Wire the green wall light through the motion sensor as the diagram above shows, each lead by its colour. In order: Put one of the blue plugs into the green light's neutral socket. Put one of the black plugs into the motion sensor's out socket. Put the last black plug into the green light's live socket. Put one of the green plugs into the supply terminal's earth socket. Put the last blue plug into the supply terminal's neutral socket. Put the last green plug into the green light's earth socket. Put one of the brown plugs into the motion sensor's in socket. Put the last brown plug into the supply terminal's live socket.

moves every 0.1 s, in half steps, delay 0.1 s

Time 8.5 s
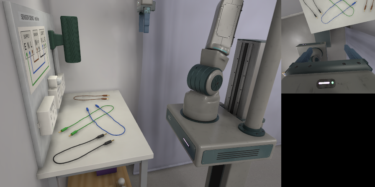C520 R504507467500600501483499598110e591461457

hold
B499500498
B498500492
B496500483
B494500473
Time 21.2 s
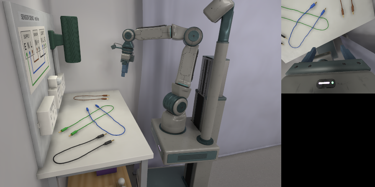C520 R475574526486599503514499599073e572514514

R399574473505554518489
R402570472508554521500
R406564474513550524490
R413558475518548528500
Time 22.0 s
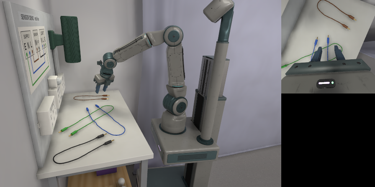C520 R439599517466587537573499569034e541512496

R432550476533536526494
R439548477530532521500
R449544484526528516497
R462536488519522512500
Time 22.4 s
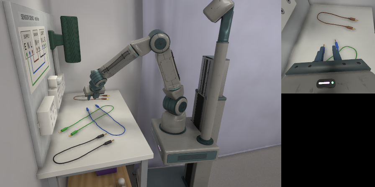C520 R426609512465571562587500549025e523518480

R471528489513514507500
R486514497
R494506500501502501500
hold
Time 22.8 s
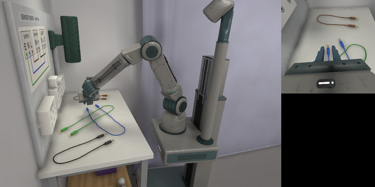C520 R421614511468564570591500542025e512525469

hold
hold
R497514506
R492532511
R490550516501502499500
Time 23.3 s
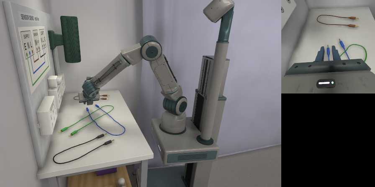C520 R421615511468564570591500541025e512526469

R493554513
R496546507
R497532503
R500516500
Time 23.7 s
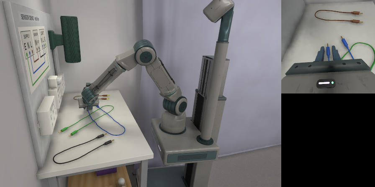C520 R420625513469564570591499541025e506531465

R500508500
R500504500497500500500
hold
hold
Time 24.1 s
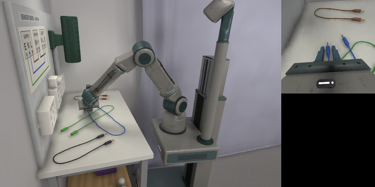C520 R420627513469564570591500541025e505532464

R501502499
R501500496499500499475
hold
R500500497
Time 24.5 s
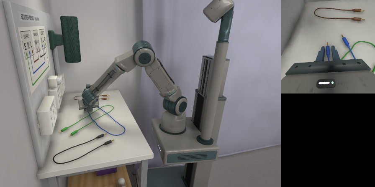C520 R420627513469565570591500541012e505531465

hold
R501496499
R503478497497496500500
R504456493494490497500
R504432493486482495500
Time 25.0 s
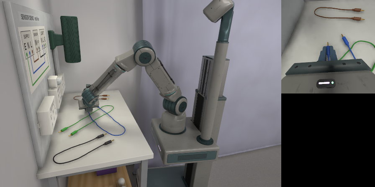C520 R420626512469565569591500541011e506530466

R503420494479474488500
R501420499468466481500
R499426501467462477500
R496438504467458474500
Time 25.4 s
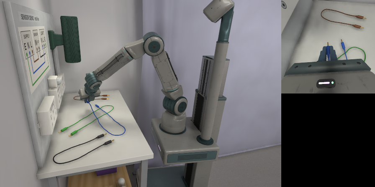C520 R421611511464576554583499556011e517520480

R493446504470456474500
R492452506475452474500
R489458506483448478500
R487464507493444487500
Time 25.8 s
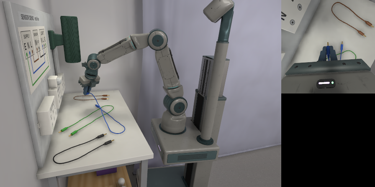C520 R420600513468591526563500578011e522517493

R486472509499442499500
R485478507503444514500
R483484506506446525500
R480490503506450534500
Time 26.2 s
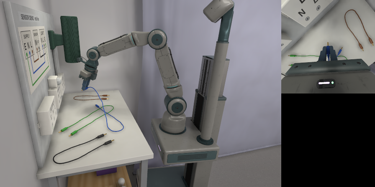C520 R417593514463592510529501596011e524516498

R477496500505456538500
R473502499501460540500
R472506501499464538500
R467510499499466533500
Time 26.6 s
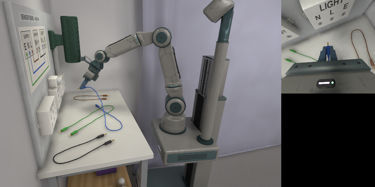C520 R412592514440580497498502600011e529514501

R460516495498468528500
R456516491496472521500
R460514492496480513500
R472508492499486507500
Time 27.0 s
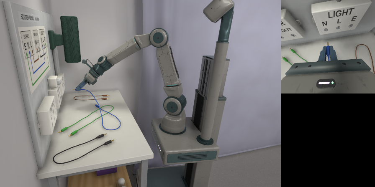C520 R405595513428567482476501597011e525516510

R486504495
hold
hold
hold
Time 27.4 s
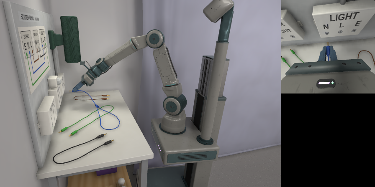C520 R401596513427564477470501596011e522518513

R494492497501500499500
R486486495
R480484492501500499500
R479488493
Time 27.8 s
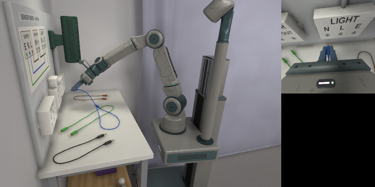C520 R400594512427565477470500595011e521518512

R479492493
R480496495501500499500
R483498495
R486498495
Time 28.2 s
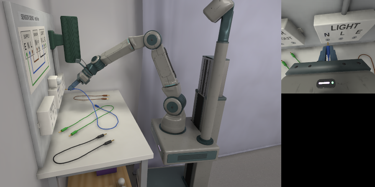C520 R395593511428566478470500596011e518519511

R484500496
R483500495
R481500493
R481498491500500503500
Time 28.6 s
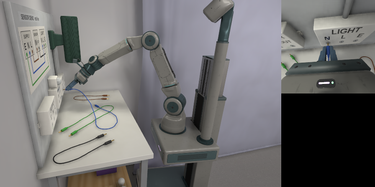C520 R392593510428566478470500596011e516520511

R477500489
R476500488499500504500
R479500488499500504500
R474500486
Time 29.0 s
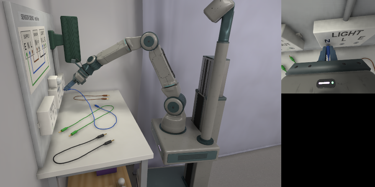C520 R390593509428565478471500596011e513521511

R473500485
R476500485
R486500489
R493498493499500501500
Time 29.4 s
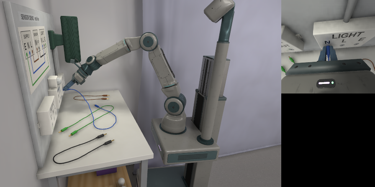C520 R389593509428565478471500596011e512522511

R494498494
hold
R493498493
R493498496
hold
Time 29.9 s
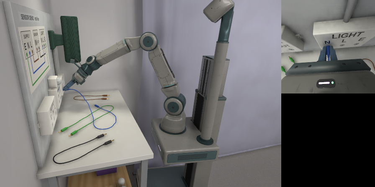C520 R389593509428565478471500596011e513521510

R493498493
R496498496
R500498500
R503498500
hold
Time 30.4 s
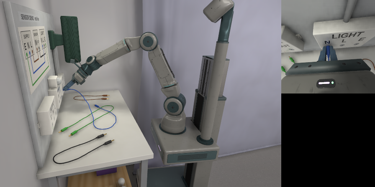C520 R389593509427565478471500596011e513521511

R503498500
R503498503
hold
R503498503500500500514
R501498501
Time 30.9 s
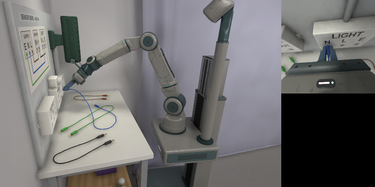C520 R389593509427565477470500596011e513521511

hold
R513488498501506496500
R525476497501514493500
R538464489503524486500
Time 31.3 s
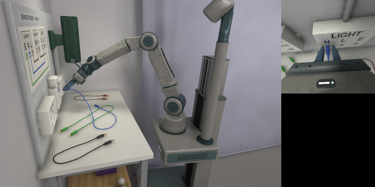C520 R390593509427565478471500596025e514521510

R539466482504532479500
R540468472502538472500
R542468468502544469500
R542472465499546466500
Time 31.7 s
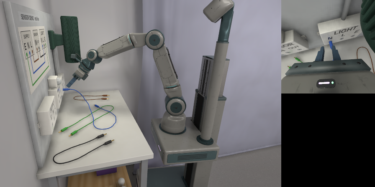C520 R398586506434575494491501600025e521517498

R540474461498548468500
R539480460495548468500
R540482458494550469500
R540488455489550471500
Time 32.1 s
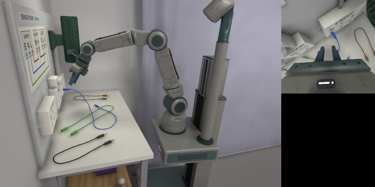C520 R406581498453588511523500597025e521517489

R541490451488550475500
R543494450487550476500
R544496448487552479500
R544500445487552485500
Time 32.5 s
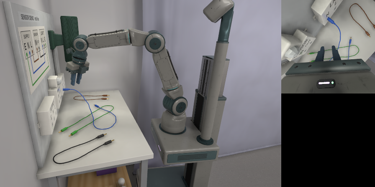C520 R414578489475595517555500583025e518519484

R547506442488554489503
R551510441491556492500
R554516441496556496500
R554522441500556500500
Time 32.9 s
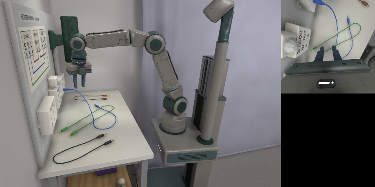C520 R424579478489598516582500557028e518520480

R555526439504556501500
R554534438510556501500
R554540438514554503500
R552544442520554502500
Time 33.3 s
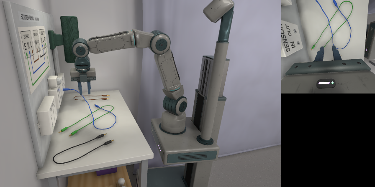C520 R435584466496598521597499522028e522519475

R551546444523554500500
R550552442524552498500
R547556442525550497500
R546562447525548494500
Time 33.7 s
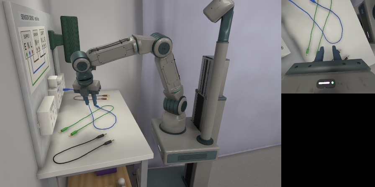C520 R445594454505593536599500486028e522522465

R541564451525548491500
R536562457521542490500
R528556465517534491500
R518546476511526494500
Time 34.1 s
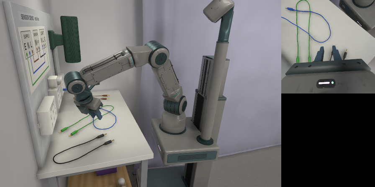C520 R453606444523585547589500455028e517531452

R512534484507518496500
R507518493503510497500
hold
R500500500
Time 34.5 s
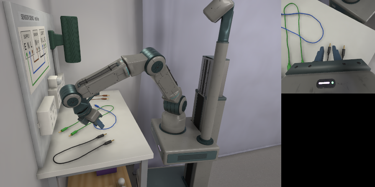C520 R456614440533581548582500443028e514537446

hold
hold
R500518500503502497500
R501538501508504494500
R503556500511504491500
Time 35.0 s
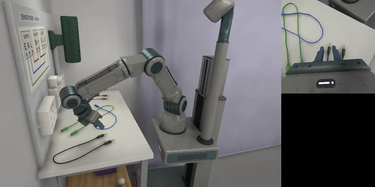C520 R456616440534580548582500442028e513537446

R503558500511502491500
R500550500508502494500
R500536500
R500518500
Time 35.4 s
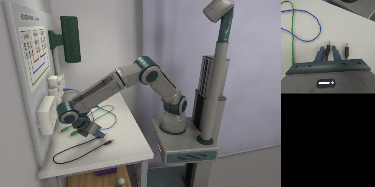C520 R456626440539575553581500441028e508545440

R501506501500500500500
hold
hold
R501504501500500500472
hold
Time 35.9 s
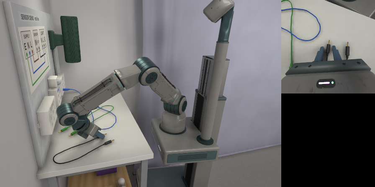C520 R457627440539575553581500441028e508546440

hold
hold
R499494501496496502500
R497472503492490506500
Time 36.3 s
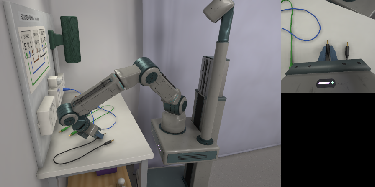C520 R457627440539575553581500441012e508546440

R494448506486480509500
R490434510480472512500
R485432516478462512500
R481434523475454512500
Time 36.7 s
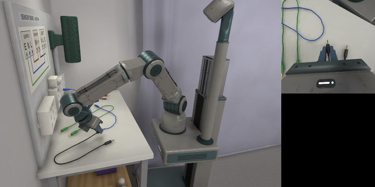C520 R455619441529581551587499451012e513538445

R479440527475450509500
R475448529475448506500
R472454532477446503500
R470460535480444503500
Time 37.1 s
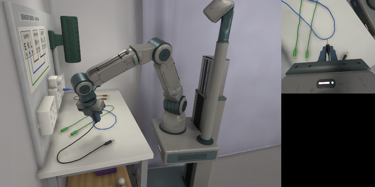C520 R451607446508591542598499482012e522526458

R471464536483444500500
R468468536487442499500
R468472536491442497500
R467474538496442499500
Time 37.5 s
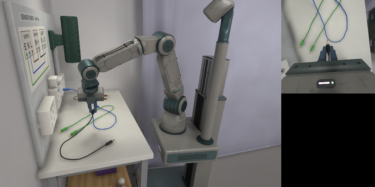C520 R445600453494595530598500521012e527519470

R467478538499442501500
R468480536503440503500
R470482537506440506500
R470486537509442508500
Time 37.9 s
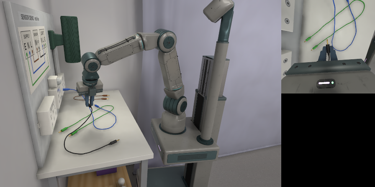C520 R439595459484596525584500554012e529517477

R468488539510444513500
R468490536510444515500
R467492535510444518500
R467494535510446521500
